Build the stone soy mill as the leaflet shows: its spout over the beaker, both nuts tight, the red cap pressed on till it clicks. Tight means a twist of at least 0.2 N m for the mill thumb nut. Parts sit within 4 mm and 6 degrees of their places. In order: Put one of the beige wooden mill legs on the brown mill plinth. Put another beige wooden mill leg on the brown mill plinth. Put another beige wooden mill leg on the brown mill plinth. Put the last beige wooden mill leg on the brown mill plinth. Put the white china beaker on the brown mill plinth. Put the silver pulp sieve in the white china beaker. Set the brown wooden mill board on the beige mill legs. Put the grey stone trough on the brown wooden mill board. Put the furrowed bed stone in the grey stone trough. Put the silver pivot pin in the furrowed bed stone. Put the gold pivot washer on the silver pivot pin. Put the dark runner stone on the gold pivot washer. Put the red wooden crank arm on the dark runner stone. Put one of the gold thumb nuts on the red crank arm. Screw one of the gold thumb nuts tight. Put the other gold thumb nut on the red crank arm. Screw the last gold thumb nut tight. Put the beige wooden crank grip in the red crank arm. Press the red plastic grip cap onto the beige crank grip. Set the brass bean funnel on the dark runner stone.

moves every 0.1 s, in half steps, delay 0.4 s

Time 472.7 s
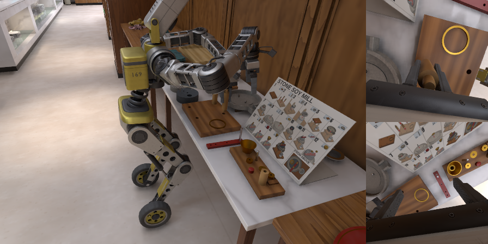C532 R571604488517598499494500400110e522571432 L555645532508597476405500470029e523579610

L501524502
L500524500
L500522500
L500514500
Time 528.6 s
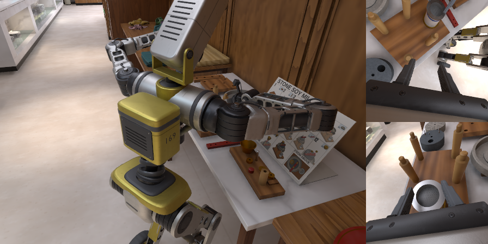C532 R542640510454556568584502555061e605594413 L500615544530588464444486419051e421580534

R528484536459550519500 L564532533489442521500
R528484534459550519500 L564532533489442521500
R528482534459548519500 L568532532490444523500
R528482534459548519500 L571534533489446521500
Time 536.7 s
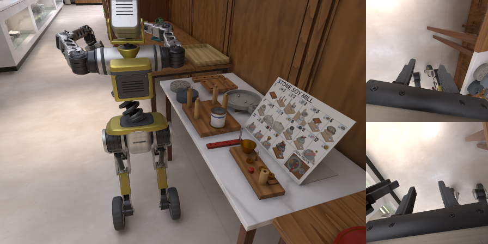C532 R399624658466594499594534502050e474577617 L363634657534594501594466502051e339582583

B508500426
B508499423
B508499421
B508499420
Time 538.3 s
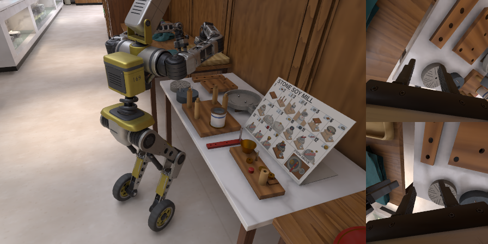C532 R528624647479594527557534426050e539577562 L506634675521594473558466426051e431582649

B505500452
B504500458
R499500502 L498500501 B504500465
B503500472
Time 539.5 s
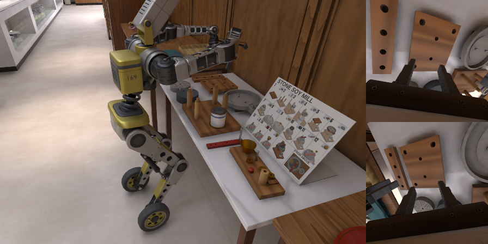C532 R565624613490594533528534410050e547577527 L554634646510594468528466410051e478582648

hold
R501530502 L501518502
R503564503 L503540503
R503596505 L505562503
R503610505 L505572503
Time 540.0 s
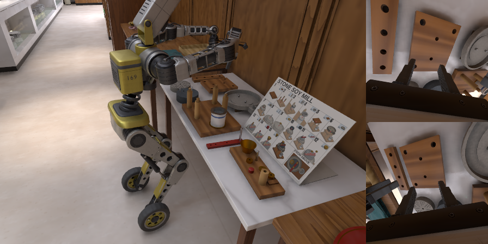C532 R565624613490594533528534410050e547577527 L554634647510594468528466410051e478582648

R503596503 L503562505
R502568501 L503542503
R501534502 L501520502
L500506500
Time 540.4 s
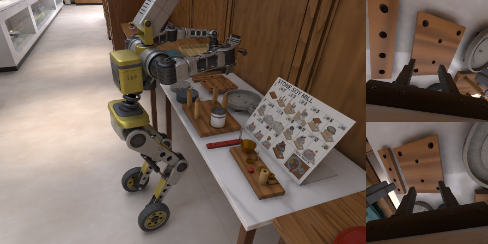C532 R565637614489594533528534410050e548584528 L555642647510594468528466410051e479586648

R500500500
hold
R502504499 L500504500
R500526500 L501524498
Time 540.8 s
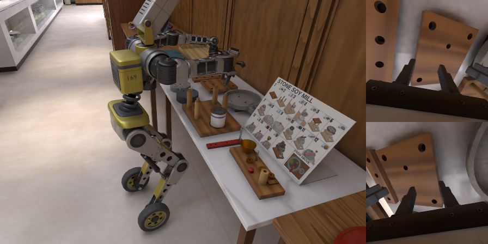C532 R566652614489594533528534410050e547592529 L555652648510594468528466410051e481591647

R498548501 L501546496
R501550502 L501550496
R501538502 L502538499
R498522507 L502522493
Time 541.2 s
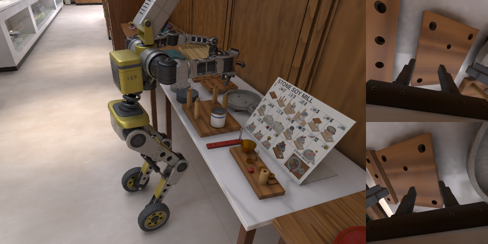C532 R566653614490594533528534410050e547592529 L555653648511594468528466410051e481591647

R495510512 L503510487498500501500
R494502516504500501500 L504504484496500499500
R494500518507500502500 L506500482493500498500
R493498522509500502500 L508500477491500496500
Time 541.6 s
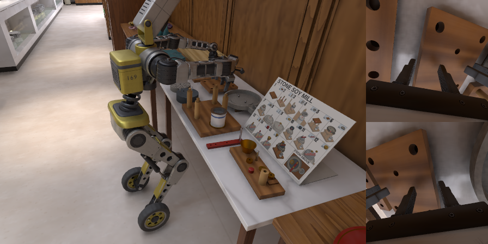C532 R566663615489594533528534410050e546598530 L556663647510594468528466410051e482596645

R489498528511500503500 L511500470489500497500
R489500528 L510500468
R486500526509498502507
L510500468491504496507
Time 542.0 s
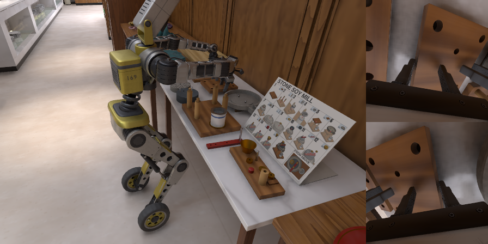C532 R565664617489593534528536411051e544599532 L556663645511593466529464411052e482597645

hold
hold
hold
R486488524 L510490468
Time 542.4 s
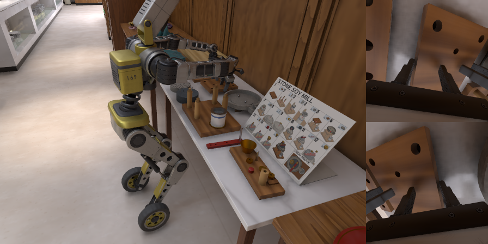C532 R566663617489593534528536411053e544599533 L556663645512593466530464412053e482597645

R486474524 L510476468
R486460524 L510462468
R484454525 L508458467
R484466525 L508472467
hold
L510494468
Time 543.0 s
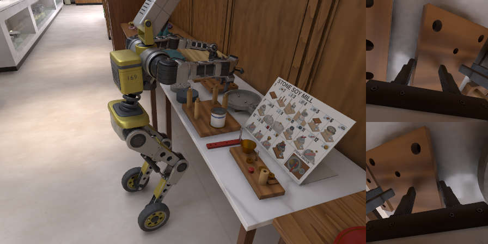C532 R566662617489593534528536411053e544598533 L556662646512593466529464412054e481596646

hold
hold
R479476508 L503480450491502498500
R475462490511498503500 L499466432
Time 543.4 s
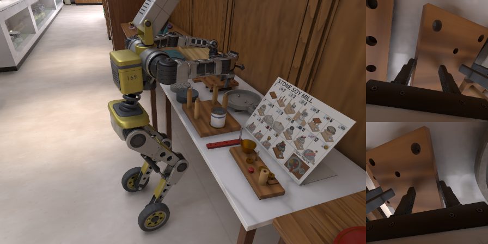C532 R566657617489593534528536411053e545596532 L556657645512593466530464412054e480594647

R471450477511496503500 L494454421491500496500
R468446473 L490452416
R468444471509496504500 L490448414489500497500
R470444471 L490446414489500497500
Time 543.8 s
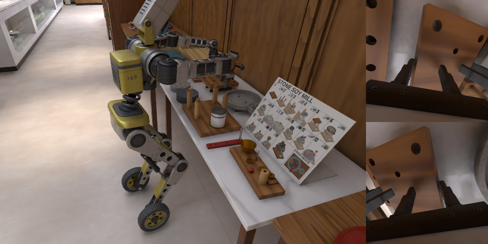C532 R566656616489593534528536411053e546595530 L556655644512593466530464412054e480593647

R468446473512494505500 L490448416488500495500e487470507
R468446473512494505500 L490448416488500495500
R468444471510494506500 L490448414489498497500
R468444471509494504500 L490446414
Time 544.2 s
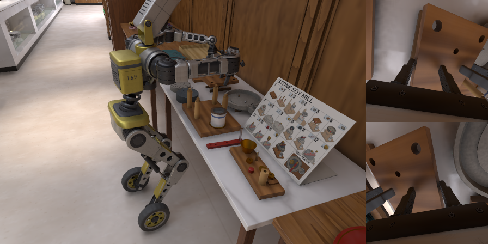C532 R563648607489593534530536411053e552588517 L553648635512594467532465412054e474586652

R468446471 L490446416488500495500
R468446471512494505500 L490448416488498495500
R469452469512494505500 L489456412488498495500
R468464465512494505500 L488466408488498495500
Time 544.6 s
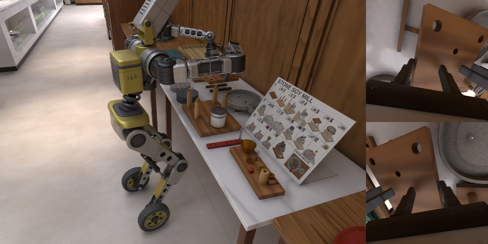C532 R559637594488594533533535412054e555582504 L548636622513593467534464413054e470579654

R465476462512494505500e495492443 L485478405488498495500
R464488458512492505500 L484486401488496495500
R464492456512492505500 L484492401488496493500
R464494456512494505500 L486492400488498493500
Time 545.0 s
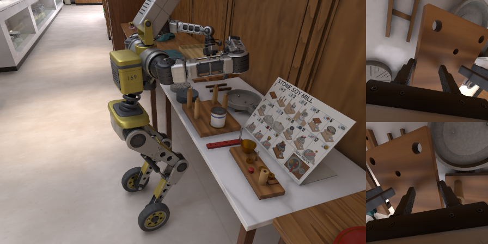C532 R556627582487594532535535413054e555578493 L544627610514593467537464414055e469573653

R462494456510494506500 L486494400488498493500
R464494458510494506500 L487494402488498493500
R466494465512494505500 L489492412488498493500
R469496475 L494492423e518486481
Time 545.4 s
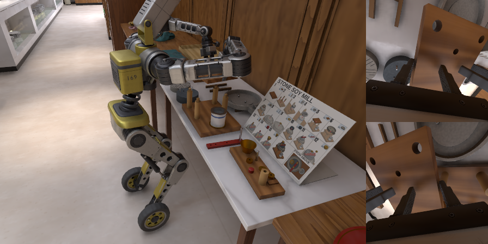C532 R552625568485594532539535415054e554577479 L539625595515593468540464416055e470570651

R474496496 L501494442488500493500
hold
R483494523
L511490472
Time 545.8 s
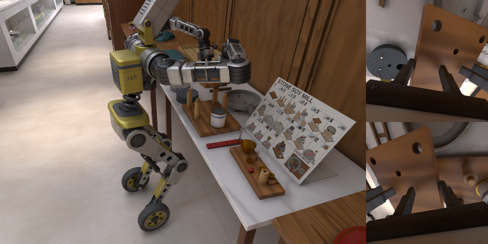C532 R548625556485594531541535415054e550578465 L535626582515594468542465416055e474566648

hold
B499500499
R484496525 B498500497
B497500494
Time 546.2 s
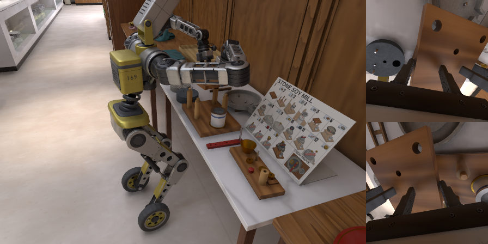C532 R546625551484594531541534416054e548579462 L533626577515594469543465417055e475564646

B497500492
B496500490
B494500488
B493500486
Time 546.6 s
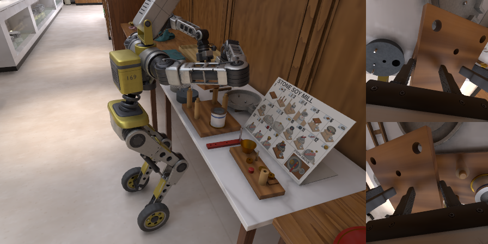C532 R546625550485594531541534415054e548579461 L533626576515594468542465416055e475564645

B493500485
B493500485
B492500484
B492500483
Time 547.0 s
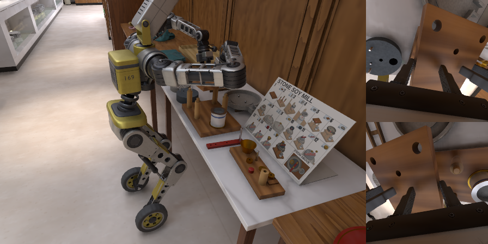C532 R544625545486594531538534414054e544579457 L532626572514594468539465415055e477564644

B492500483
B492500484
B493500485
B494500486
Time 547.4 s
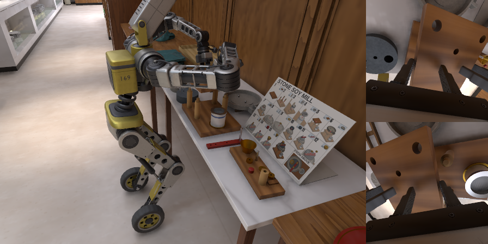C532 R542625539487594532534534412054e537579451 L531626566512594467535465413055e479564640

B494501487
B494501489
B495500491
B497499493
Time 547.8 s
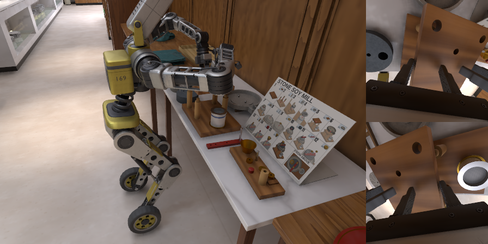C532 R539625533489594533529534411054e529579445 L529626561511594467531465412055e481564637

B498500495
hold
hold
hold
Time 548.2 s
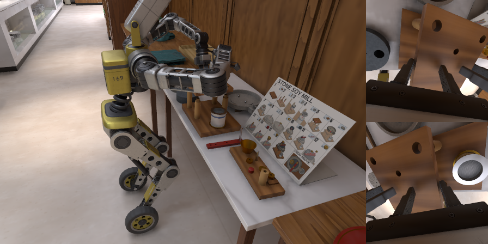C532 R536625529490594533526534410054e524579441 L528626557510594466528465411055e482564635

hold
hold
R487502530515496502500 L503496472488498493500
R485508531517494502500 L502502475490498492500
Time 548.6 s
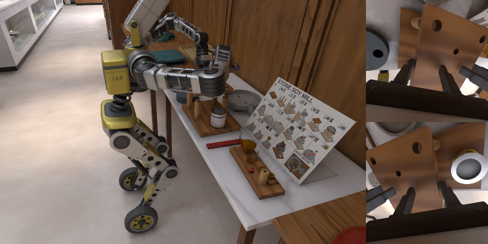C532 R536625528490594533526534410054e523579441 L527626556510594466527465410055e482564634

R485514531 L504508474
R487516528 L505510472488500493500
R486516526513498503500 L507512471
R486514526 L506512469
R488514526 L507512471
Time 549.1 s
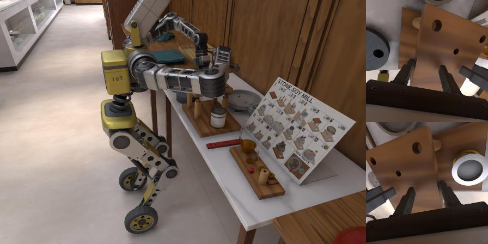C532 R536626529490594534528535411054e523580440 L527627557510594468528466410055e482564634

R488514526 L507510471
R486514526 L507510471
R486512526 L507508471
R488506526 L509502471
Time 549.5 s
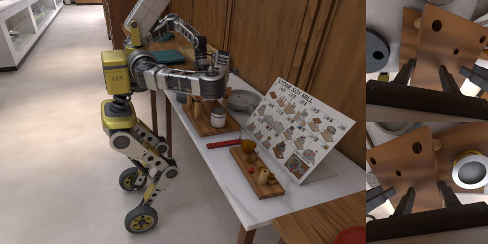C532 R536631529490593534528536411055e523581440 L527631557511594468529466410055e483565634

hold
hold
R492498517509498504500 L504496482489500497500
R497498505505498503500 L500496494491500498500
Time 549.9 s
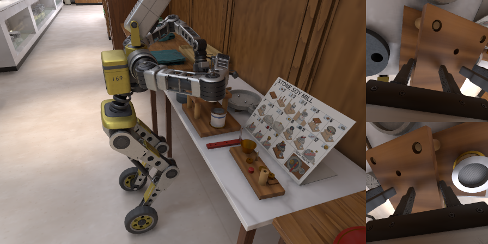C532 R536634529490593534528536411054e523583440 L527635557511594468529466410055e483567634

R500494494501500502500 L499496504496502499500
R505488486498500501540 L497490513500502500500
R511462493496500499540 L494468518502500501500
R519440509495500497540 L494446524
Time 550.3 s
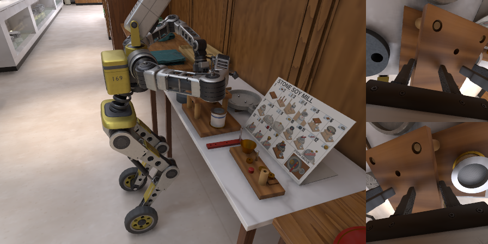C532 R536635529490593534528536411052e523583440 L527635557511594468529466411053e483567634

R546452542493500489516 L480448557
R577478571490502486500e544466588 L469460593
R590494584487504483500e545470610 L464470613
R594504583484504479500 L460476616
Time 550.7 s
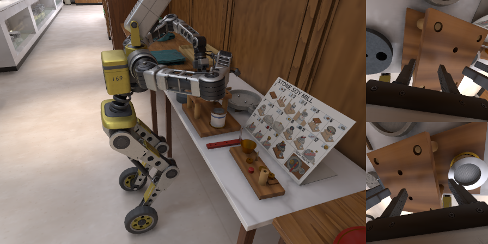C532 R537631527490594533528535411090e522582440 L526631559511594467528466410051e481566637

R591520579486502479500 L460478614
R586538577486502479500 L460478616e404518544
R581558572489504480500 L460478616
R578572568489504482500 L460478616
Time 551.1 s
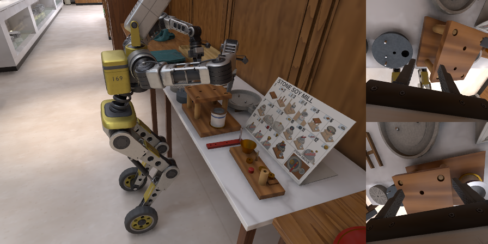C532 R554624542501597525530523407106e531575457 L519621581511594467528465411051e466566649

R575578565490502484500 L462478615
R570576562492502486500 L463478611
R557562551495502487500 L468484591
R543546536496500491500 L478488566
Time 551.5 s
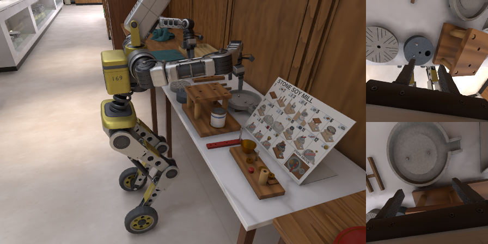C532 R572634559515598515530510405106e536576482 L510616606511594467528465411051e445571659

R524524519 L488494534
L497498511
hold
R501502498
